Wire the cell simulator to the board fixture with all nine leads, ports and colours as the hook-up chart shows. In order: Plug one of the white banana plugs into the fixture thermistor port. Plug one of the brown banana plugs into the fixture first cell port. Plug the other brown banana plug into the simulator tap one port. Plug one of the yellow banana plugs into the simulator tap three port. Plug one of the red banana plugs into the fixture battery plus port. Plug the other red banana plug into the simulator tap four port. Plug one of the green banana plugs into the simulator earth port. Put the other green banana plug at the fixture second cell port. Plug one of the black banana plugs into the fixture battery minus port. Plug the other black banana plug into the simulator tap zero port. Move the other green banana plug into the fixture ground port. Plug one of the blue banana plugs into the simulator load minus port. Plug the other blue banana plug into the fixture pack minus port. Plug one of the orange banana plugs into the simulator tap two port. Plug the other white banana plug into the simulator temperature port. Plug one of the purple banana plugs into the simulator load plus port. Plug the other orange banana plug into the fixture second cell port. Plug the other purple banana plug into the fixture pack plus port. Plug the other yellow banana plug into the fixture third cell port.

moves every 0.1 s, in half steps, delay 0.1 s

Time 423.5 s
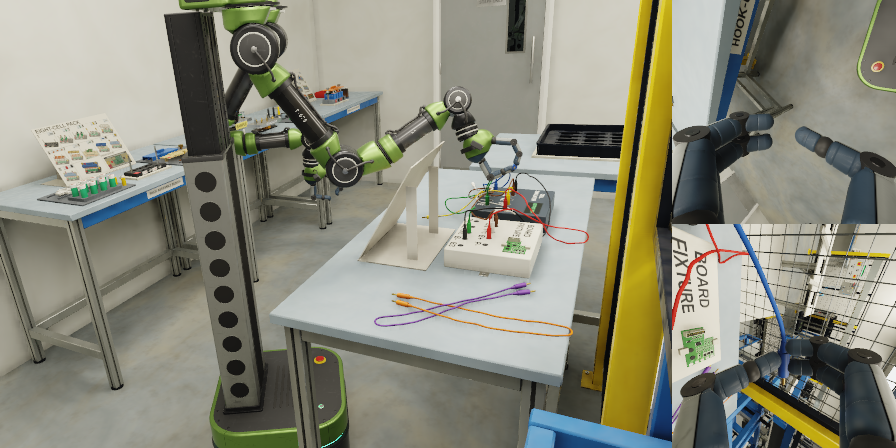C521 R611598583582545465551414507004t500489627i512510629m488510630e497595599 L487651708555584503417555496021t500520630i512482631m488482631e385588704

R439482399468470483500
R449488421471478486500
R461492447478486490500
R477494473
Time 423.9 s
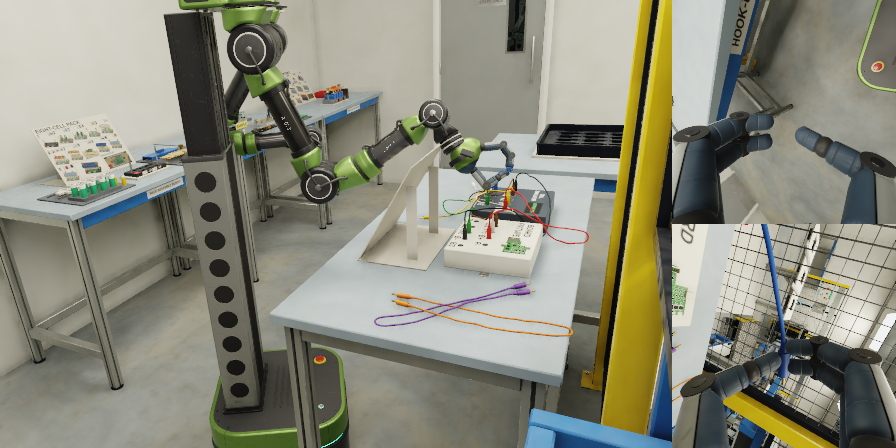C521 R602594565592531476538413531004t500489627i512510629m488510630e481602593 L487651708555584503417555496021t500520630i512482631m488482631e386588704

R489496488
hold
hold
hold
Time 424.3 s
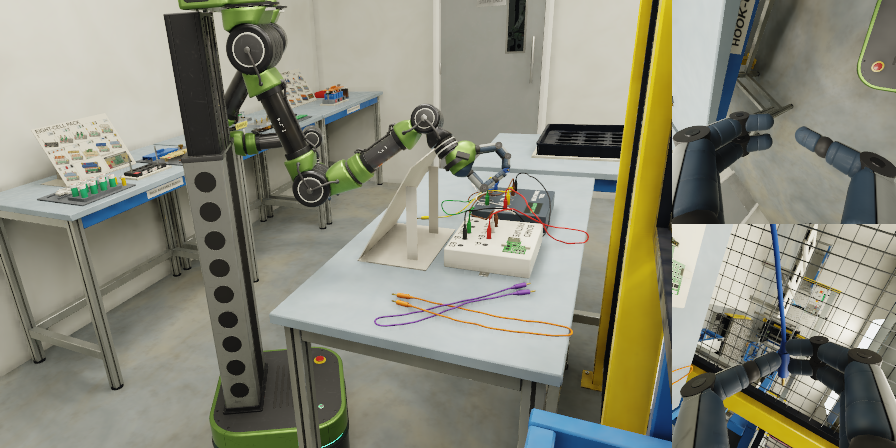C521 R599593561593528477535414537004t500489627i512510629m488510630e478603592 L487651708555584503417555496021t500520630i512482631m488482631e386588704

hold
hold
R497498501
R499498504
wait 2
